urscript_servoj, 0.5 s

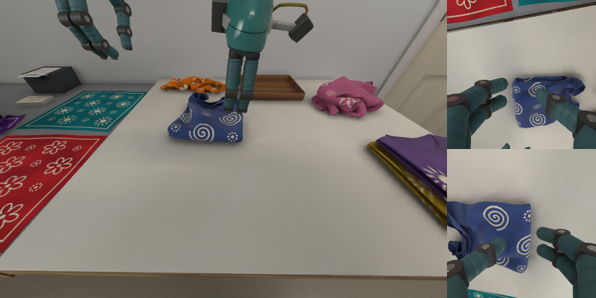R joints 95 39 -85 98 -99 70 81, 482 -21 921, 21 9 -97, -98 2 -21, 36, tips 0 -27 145, 12 26 147, -12 26 146. L joints 94 58 -79 87 -82 82 35, 529 192 997, 6 -5 -100, 97 -24 7, 33, tips 0 26 146, 12 -24 147, -12 -25 147. Torso joints 486. Base. Head 0 42. Camera 192 0 1049, 74 0 -67, 0 -100 0
servoj([1.6508, 0.6870, -1.4914, 1.7017, -1.7317, 1.2172, 1.4160]) # right
rq_move(182) # right
set_thumb([0.000, -0.027, 0.145]) # right
set_index([0.012, 0.026, 0.147]) # right
set_middle([-0.012, 0.026, 0.146]) # right
servoj([1.6401, 1.0051, -1.3701, 1.5146, -1.4330, 1.4343, 0.6088]) # left
rq_move(187) # left
set_thumb([0.000, 0.026, 0.146]) # left
set_index([0.012, -0.024, 0.147]) # left
set_middle([-0.012, -0.025, 0.147]) # left
set_torso([0.486])
set_base([0.000, 0.000, 0.0000])
set_head([-0.0017, 0.7326])

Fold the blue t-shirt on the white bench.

servoj([1.6249, 0.4235, -1.6037, 1.5852, -2.0013, 1.2281, 1.6811]) # right
rq_move(172) # right
set_thumb([0.000, -0.029, 0.146]) # right
set_index([0.012, 0.029, 0.147]) # right
set_middle([-0.012, 0.029, 0.147]) # right
servoj([1.5905, 1.2281, -1.3293, 1.7180, -1.3723, 1.4814, 0.3161]) # left
rq_move(188) # left
set_thumb([0.000, 0.025, 0.145]) # left
set_middle([-0.012, -0.025, 0.146]) # left
set_base([0.000, 0.000, -0.0001])
set_head([-0.0038, 0.7338])
